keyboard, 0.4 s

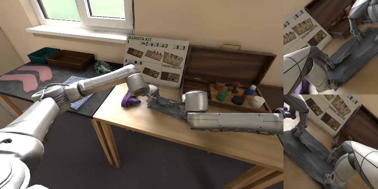R 219 528 462, 2 100 8, 27 -8 96, 33, tips 14 24 134, 26 74 136, 7 74 135, -11 43 71. L 63 527 526, 5 100 7, -56 8 -82, 32, tips 14 -25 134, 26 -73 136, 7 -73 135, -11 -43 71. Base. Head 17 41. Camera 547, 0 66 75, 100 0 0

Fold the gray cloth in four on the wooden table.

R> d2 w4 e2 z16 thumb 0 -4 0 index 0 4 0 middle 0 5 0 L> d2 w3 k1 z14 thumb -1 5 1 index 0 -6 0 middle 0 -5 0
